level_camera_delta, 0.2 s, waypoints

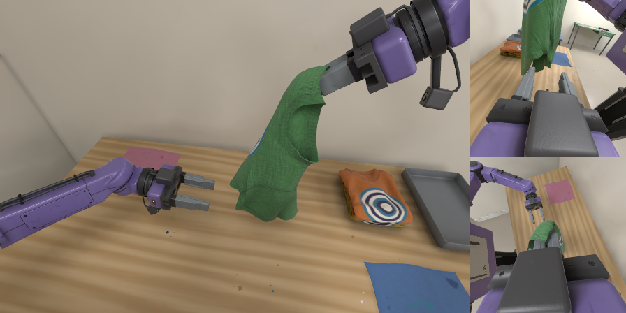R 115 164 321, -72 65 26, 31 -4 95, 7. L -66 430 316, 98 14 -15, -15 0 -99, 50. Base. Head 8 44. Camera 682, 0 69 72, 100 0 0

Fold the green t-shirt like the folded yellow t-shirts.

R505500501509507496501 L500500500500500500500
